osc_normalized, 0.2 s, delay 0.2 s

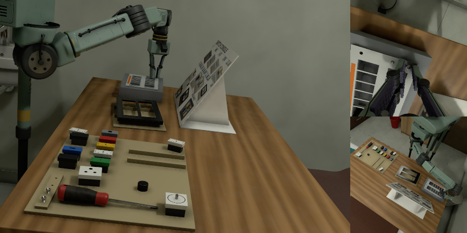R 420 634 68, 0 0 -100, 82 57 0, 13. Base. Camera 939 -1144 454, -21 93 -29, 96 26 14

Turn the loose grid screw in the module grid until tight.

[0.001, -0.006, 0.091, 0.000, 0.000, 0.000, 0.74, 0.000, 0.000, 0.000]
